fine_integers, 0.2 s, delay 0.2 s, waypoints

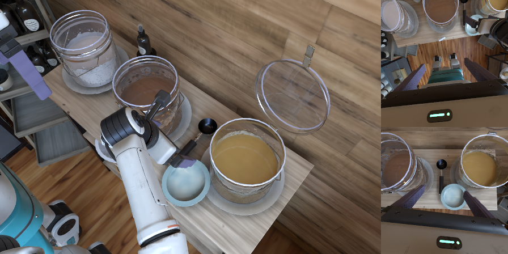R 461 -245 195, 42 3 -90, -11 -99 -9, 128. L 304 -24 448, 0 0 -100, 0 -100 0, 128. Camera 241 -536 886, 36 36 -86, 66 -75 -4
46115,-24495,19470,-29997,1958,-6652,12800,30377,-2410,44834,31415,-8,-11,12800

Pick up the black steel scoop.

46594,-23242,19251,-30168,1024,-7288,12800,30385,-2444,44897,31395,0,1,12800
